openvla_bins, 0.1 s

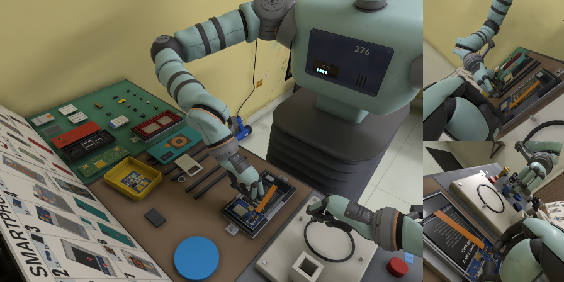R 76 124 616, 3 79 61, 70 42 -58, 7, tips 14 26 91, 15 53 91, 5 37 62. L 202 152 531, -34 50 80, 74 66 -10, 0, tips 18 -37 67, 15 -40 104, 5 -37 62. Base. Camera 537, 1 -77 -64

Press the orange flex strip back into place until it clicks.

130 130 127 128 125 125 22 128 128 128 128 128 128 128 128 128 128 128 128 128 128 128 0 128 128 128 128 128 128 128 128 128 128 128 128
